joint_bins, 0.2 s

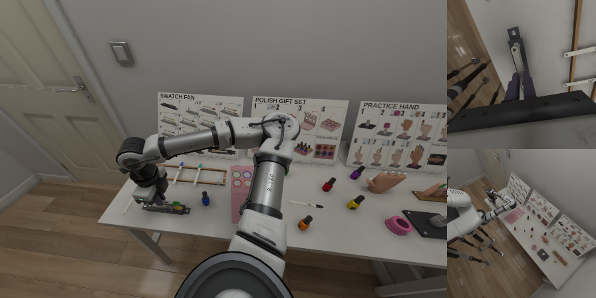R joints 18 104 -85 130 -76 85 19, 482 270 67, 0 0 -100, 100 4 0, 9. Torso joints 527. Base. Camera 253 13 545, 73 11 -67, 15 -99 0

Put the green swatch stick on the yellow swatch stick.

128 128 127 128 127 128 128 0 128 128 128 128
